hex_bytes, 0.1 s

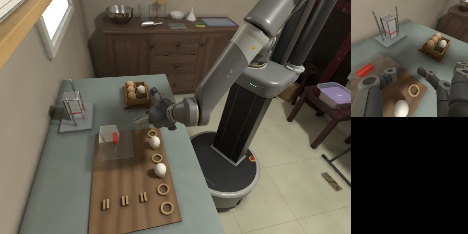R -86 550 602, -63 57 53, 63 -2 78, 39, tips 0 -32 176, 30 117 163, 0 30 178, -30 125 157. Base. Camera 676, 5 67 74, 100 -7 0

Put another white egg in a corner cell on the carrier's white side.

75F7C37408457FF7D3BD8800800800800800800800800800800800800800800800
